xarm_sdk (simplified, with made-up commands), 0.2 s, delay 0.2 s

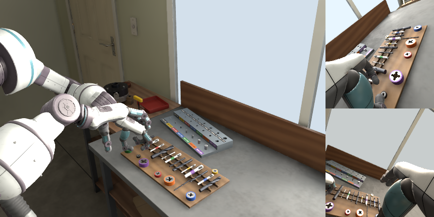R 578 162 282, 12 38 -92, 59 72 37, 119, tips 21 -14 152, 30 130 154, 6 130 154. L 463 401 45, 4 -2 -100, -90 -43 -3, 15, tips 24 -33 133, 26 -83 135, 8 -54 93. Base. Camera 1068 -556 790, -40 81 -44, 91 42 -5
right.set_servo_cartesian([577.7, 161.8, 282.2, 157.8, -7.7, 144.0])
right.set_gripper_position(850)
right.move_thumb(21.3, -13.6, 151.9)
right.move_index(29.9, 129.6, 153.6)
right.move_middle(5.8, 130.3, 154.5)
left.set_servo_cartesian([463.1, 401.3, 44.9, -178.2, -2.0, -64.4])
left.set_gripper_position(105)
left.move_thumb(23.9, -33.3, 132.9)
left.move_index(25.7, -82.8, 135.3)
left.move_middle(8.4, -54.2, 93.2)
base.move(0.0, 0.0, 0.0)

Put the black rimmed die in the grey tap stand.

right.set_servo_cartesian([577.9, 161.9, 282.3, 157.8, -7.7, 144.5])
right.move_thumb(21.2, -13.5, 151.9)
right.move_index(30.0, 129.5, 153.6)
right.move_middle(5.7, 130.2, 154.5)
left.set_servo_cartesian([466.0, 401.7, 19.6, -178.0, -2.5, -64.4])
left.set_gripper_position(107)
left.move_thumb(24.3, -32.9, 133.0)
left.move_index(25.8, -83.2, 134.6)
left.move_middle(8.5, -54.4, 93.8)
base.move(0.1, -0.2, 0.0)
